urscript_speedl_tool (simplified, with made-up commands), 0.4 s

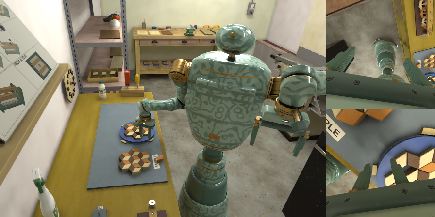R -79 855 1083, 0 100 0, -95 0 30, 43. L 348 433 514, 0 100 0, -93 0 37, 110. Base. Camera 935, 2 52 85, 100 -4 0

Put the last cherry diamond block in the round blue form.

right: speedl(in_tool([0.186, -0.163, 0.000, 0.00, 0.00, -0.21]), a=5)
right: rq_move(155)
left: speedl(in_tool([0.000, 0.000, 0.000, 0.00, 0.00, 0.00]), a=5)
left: rq_move(0)
set_base([0.000, 0.000, 0.000])
